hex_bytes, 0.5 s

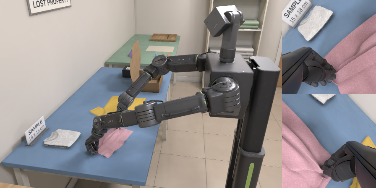R -149 802 1245, 19 98 -7, -91 20 36, 0, tips 12 37 104, 19 41 105, 3 40 106, -11 38 102, -24 40 92. L -242 802 1023, 18 98 -8, 91 -20 -36, 0, tips 14 -39 105, 19 -47 107, 3 -37 104, -10 -38 102, -23 -40 92. Base. Camera 821, 0 42 91, 100 1 0

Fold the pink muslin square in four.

80C6D784382E8267F3FFF80080080080080080080080080080080080080080080080192C8437C7814806FFF800800800800800800800800800800800800800800800800800800
